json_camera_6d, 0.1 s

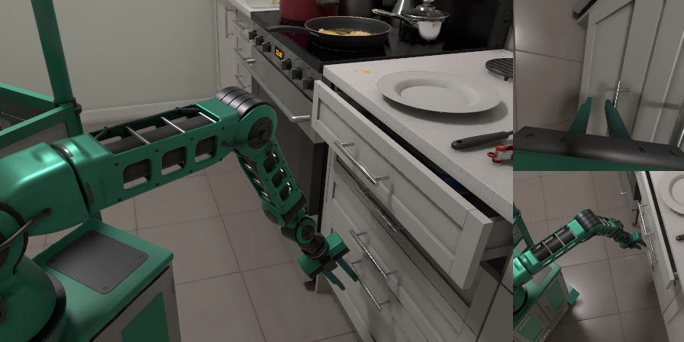R 257 313 1247, 56 62 55, 78 -61 -11, 32. Camera 1108, 0 -86 -51
{"arm": {"position": [0.257, 0.313, 1.247], "rotation": [-0.271, -0.490, 0.829, 0.785, -0.611, -0.105], "gripper": 0.032}}

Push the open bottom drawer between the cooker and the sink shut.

{"arm": {"position": [0.266, 0.313, 1.249], "rotation": [-0.273, -0.493, 0.826, 0.781, -0.615, -0.109], "gripper": 0.032}}
